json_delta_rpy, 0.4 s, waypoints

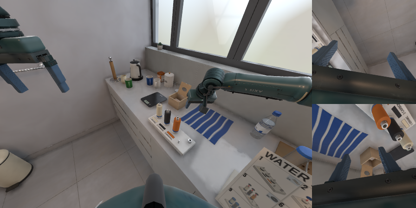R 536 -206 260, 41 0 -91, 3 100 1, 62. L 379 317 461, 0 0 -100, 0 100 0, 110. Base. Camera 116 -1 607, 79 -1 -62, -1 -100 0

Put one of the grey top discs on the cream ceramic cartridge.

{"right": {"position": {"x": -12.8, "y": -57.8, "z": 42.0}, "rotation": {"roll": -0.4, "pitch": 5.2, "yaw": -13.7}}, "left": {"position": {"x": 0.0, "y": 0.0, "z": 0.8}}, "base": {"forward": 0.0, "left": 0.2, "turn_left": 0.0}}
